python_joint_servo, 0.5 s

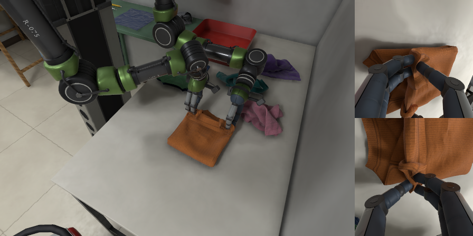R joints -53 4 98 16 -82 136, 335 113 63, 6 -25 -96, 11 -96 26, 0, tips 0 -10 145, 12 8 147, -12 6 147. L joints 11 0 90 68 -93 87, 485 132 64, 10 -46 -88, 9 -88 47, 2, tips 0 12 145, 12 -7 146, -12 -6 147. Torso joints 696. Base. Camera 636 -367 659, -41 51 -76, 78 62 0
right.servo_j([-0.917, 0.068, 1.703, 0.280, -1.435, 2.366])
right.gripper.move(0.000)
right.move_thumb(0.000, -0.010, 0.145)
right.move_index(0.012, 0.008, 0.147)
right.move_middle(-0.012, 0.006, 0.147)
left.servo_j([0.198, 0.008, 1.571, 1.189, -1.626, 1.510])
left.gripper.move(0.002)
left.move_thumb(0.000, 0.012, 0.145)
left.move_index(0.012, -0.007, 0.146)
left.move_middle(-0.012, -0.006, 0.147)
torso.move(0.696)
base.move(0.000, 0.000, 0.000)

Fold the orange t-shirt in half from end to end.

right.servo_j([-0.929, 0.090, 1.609, 0.292, -1.373, 2.362])
right.move_thumb(0.000, 0.004, 0.139)
right.move_index(0.012, -0.003, 0.142)
right.move_middle(-0.012, -0.004, 0.142)
left.servo_j([0.237, 0.023, 1.472, 1.208, -1.634, 1.421])
left.gripper.move(0.000)
left.move_thumb(0.000, -0.002, 0.140)
left.move_index(0.012, 0.004, 0.142)
left.move_middle(-0.012, 0.004, 0.142)
